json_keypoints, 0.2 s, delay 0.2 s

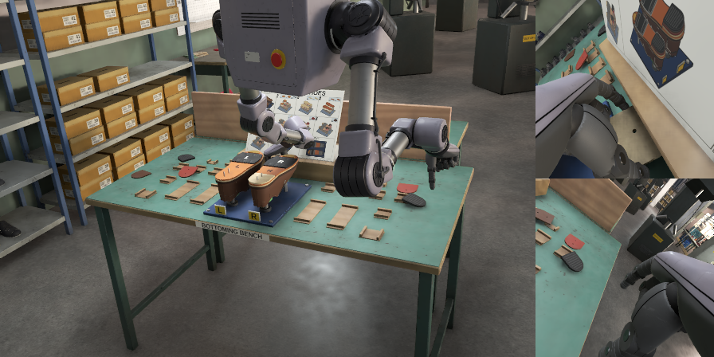R 306 -289 220, 16 0 -99, 97 19 15, 55, tips 15 -2 125, 25 94 126, 5 44 74, -11 40 66, -27 38 59. L 416 447 34, -1 -1 -100, 21 -98 1, 51, tips 15 -1 124, 25 -91 125, 5 -44 68, -12 -41 61, -27 -39 55. Base. Camera -995 -871 837, 66 64 -40, 67 -74 -7
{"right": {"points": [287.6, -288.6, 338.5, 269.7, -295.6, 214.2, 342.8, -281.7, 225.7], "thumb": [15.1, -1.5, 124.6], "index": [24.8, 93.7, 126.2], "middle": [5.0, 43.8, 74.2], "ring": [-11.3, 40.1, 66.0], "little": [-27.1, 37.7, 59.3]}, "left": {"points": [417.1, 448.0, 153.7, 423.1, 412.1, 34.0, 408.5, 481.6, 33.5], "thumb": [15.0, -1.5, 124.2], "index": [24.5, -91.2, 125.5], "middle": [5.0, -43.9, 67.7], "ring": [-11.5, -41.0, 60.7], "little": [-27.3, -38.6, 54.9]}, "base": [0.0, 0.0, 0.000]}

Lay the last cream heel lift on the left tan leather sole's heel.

{"right": {"points": [287.7, -288.2, 338.4, 269.9, -295.1, 214.1, 342.8, -281.2, 225.6], "thumb": [14.8, -2.2, 124.0], "index": [24.8, 93.6, 126.2], "middle": [5.0, 43.9, 73.5], "ring": [-11.4, 40.1, 66.1], "little": [-27.2, 38.1, 59.0]}, "left": {"points": [417.3, 445.5, 171.6, 421.8, 416.7, 51.8, 410.3, 471.7, 51.4], "thumb": [15.9, -7.7, 124.5], "index": [24.5, -85.2, 125.8], "middle": [5.0, -43.9, 68.4], "ring": [-11.4, -40.6, 60.9], "little": [-27.1, -38.7, 54.9]}, "base": [0.0, 0.1, 0.000]}
